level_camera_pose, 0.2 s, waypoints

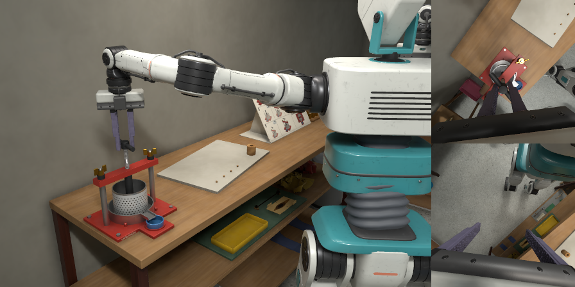R 672 294 1264, 0 100 0, -100 0 6, 128. L -269 402 1039, 0 100 1, 99 0 15, 29. Base. Camera 645, 0 36 93, 100 0 0
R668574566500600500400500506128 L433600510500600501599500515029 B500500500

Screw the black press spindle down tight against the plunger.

R668573566 L433600509500600500599500510060
